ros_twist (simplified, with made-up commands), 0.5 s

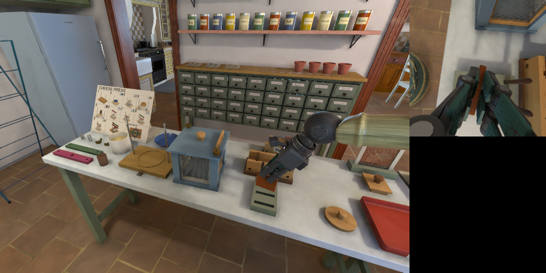R 643 -155 147, 18 41 -89, 91 -40 0, 9. Base. Camera 140 9 581, 86 10 -51, 11 -99 0

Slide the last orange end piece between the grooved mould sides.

twist: {linear: {x: 0.106, y: 0.002, z: 0.146}, angular: {x: -0.01, y: 0.02, z: -0.72}}
gripper: {position: 0.000}
cmd_vel: {linear: {x: 0.000, y: 0.000}, angular: {z: 0.000}}
